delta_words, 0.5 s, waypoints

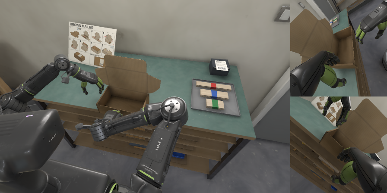R -183 707 460, 2 98 20, 10 -21 97, 60, tips 15 10 124, 21 84 126, 4 85 125, -13 85 121, -28 87 109. L -299 628 620, -6 100 -2, -98 -6 -21, 60, tips 15 -9 125, 21 -84 125, 4 -84 125, -12 -85 121, -27 -87 109. Base. Camera 1564, -1 73 68, 100 2 0

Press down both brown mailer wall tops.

R right 13 down 29 away 64 cw 10t500500500i500500500m500501500r499501500l500500500 L right 0 close 1t500500500i500500500m500500500r500500500l499500500 B501500500
